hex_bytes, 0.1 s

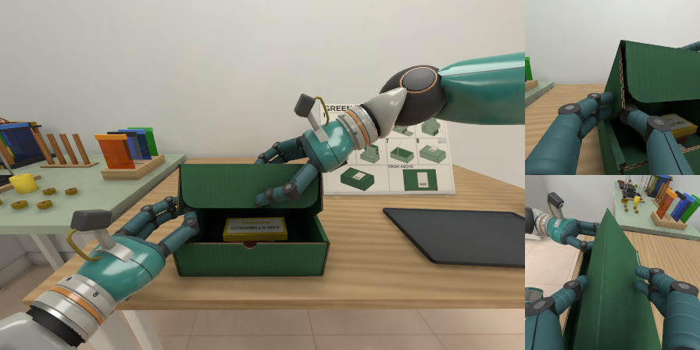R 1 132 272, -82 56 9, -3 -20 98, 64, tips 0 -43 146, 12 39 146, -12 39 146. L -136 176 259, 27 -6 96, 96 -1 -27, 0, tips 0 9 145, 12 -6 146, -12 -7 146. Base. Head 0 24. Camera 1064, 0 40 92, 100 0 0

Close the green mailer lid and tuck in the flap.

8217DF7F67F480D7DE81A8008037F380080080080080080080082377E800800800FE08008148028007F38018007F2801800800800800800
